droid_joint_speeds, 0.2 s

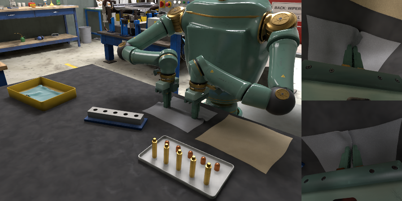R joints 74 31 -85 125 101 -117 40, 376 -88 13, 0 1 -100, -100 -1 0, 7. L joints 65 24 -76 123 104 -132 48, 374 62 13, 0 0 -100, 100 1 0, 2. Torso joints 194. Base. Camera 1104 497 486, -65 -62 -44, -69 73 0

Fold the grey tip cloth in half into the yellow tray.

[0.02, 0.00, 0.00, 0.01, 0.02, -0.01, 0.01, 0.93, 0.04, 0.00, -0.01, 0.02, 0.04, 0.00, 0.03, 0.98, 0.000, 0.000, 0.000, 0.00]
